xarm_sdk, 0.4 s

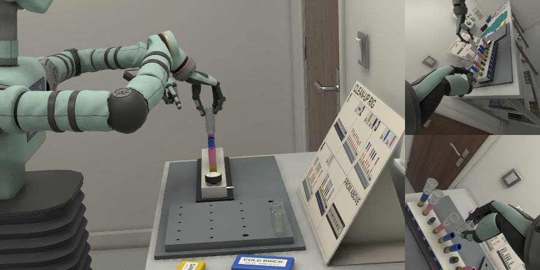R 539 8 195, 6 2 -100, 95 30 7, 17, tips 13 23 105, 21 53 106, 5 52 105. L 429 288 144, 17 -20 -97, -62 74 -26, 0, tips 28 -65 80, 24 -92 102, 5 -34 53. Base. Camera 549 -1659 576, -2 97 -26, 100 0 -7
right.set_servo_cartesian([539.3, 8.1, 195.2, 176.1, 0.0, 107.6])
right.set_gripper_position(183)
right.move_thumb(12.9, 22.6, 105.3)
right.move_index(20.9, 52.6, 106.1)
right.move_middle(5.3, 52.4, 105.1)
left.set_servo_cartesian([428.5, 287.7, 144.5, -165.0, -0.1, -140.0])
left.set_gripper_position(0)
left.move_thumb(27.7, -65.5, 79.6)
left.move_index(24.2, -92.2, 102.1)
left.move_middle(4.5, -33.6, 53.5)
base.move(0.0, 0.0, 0.0)

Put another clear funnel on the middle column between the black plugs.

right.set_servo_cartesian([539.2, 6.1, 185.0, 177.2, -0.9, 107.6])
right.set_gripper_position(23)
right.move_thumb(14.9, 33.9, 102.8)
right.move_index(19.4, 45.2, 103.8)
right.move_middle(5.2, 49.0, 103.8)
left.set_servo_cartesian([428.5, 287.7, 144.5, -165.0, 0.0, -140.0])
left.move_thumb(27.8, -66.4, 79.3)
left.move_index(24.4, -92.1, 102.0)
left.move_middle(4.5, -34.1, 53.2)
